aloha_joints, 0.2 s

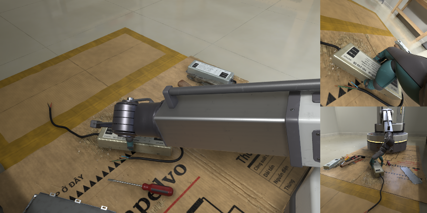R joints -19 68 200 -41 -60 94, 735 124 54, 6 3 -100, 58 -82 1, 63, tips 16 11 123, 21 89 123, 4 87 123, -13 87 120, -27 86 105. Torso joints 10. Camera 325 434 655, 51 -53 -68, -72 -69 0
[-0.325, 1.182, 0.200, -0.722, -1.040, 1.635, 0.67, 0.016, 0.011, 0.123, 0.021, 0.089, 0.123, 0.004, 0.087, 0.123, -0.013, 0.087, 0.120, -0.027, 0.086, 0.105, 0.010]

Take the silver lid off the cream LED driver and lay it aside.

[-0.327, 1.186, 0.202, -0.722, -1.047, 1.626, 0.51, 0.019, 0.057, 0.105, 0.021, 0.067, 0.123, 0.004, 0.072, 0.121, -0.012, 0.080, 0.119, -0.028, 0.085, 0.106, 0.011]
